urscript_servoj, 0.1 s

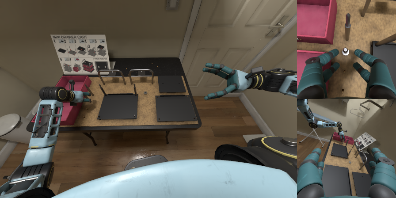R joints 42 115 -66 114 10 68 133, 365 -315 307, 33 93 -16, 90 -25 36, 112, tips 19 -66 131, 19 66 131, -19 66 131, -19 -66 131. L joints 17 29 -6 99 30 -80 94, 570 318 79, 52 -5 -85, -10 -99 0, 35, tips 18 25 131, 19 -25 131, -19 -25 131, -19 25 131. Torso joints 651. Base. Camera 123 -15 601, 57 -11 -82, -19 -98 0
servoj([0.7267, 2.0108, -1.1570, 1.9900, 0.1750, 1.1832, 2.3224]) # right
rq_move(0) # right
set_thumb([0.019, -0.066, 0.131]) # right
set_index([0.019, 0.066, 0.131]) # right
set_middle([-0.019, 0.066, 0.131]) # right
set_ring([-0.019, -0.066, 0.131]) # right
servoj([0.2885, 0.5100, -0.0994, 1.7353, 0.5203, -1.4046, 1.6440]) # left
rq_move(176) # left
set_thumb([0.018, 0.025, 0.131]) # left
set_index([0.019, -0.025, 0.131]) # left
set_middle([-0.019, -0.025, 0.131]) # left
set_ring([-0.019, 0.025, 0.131]) # left
set_torso([0.651])
set_base([0.000, 0.000, 0.0000])

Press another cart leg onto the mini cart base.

servoj([0.2868, 0.5097, -0.0998, 1.7350, 0.5190, -1.4018, 1.6437]) # left
rq_move(175) # left
set_index([0.019, -0.026, 0.131]) # left
set_middle([-0.019, -0.025, 0.130]) # left
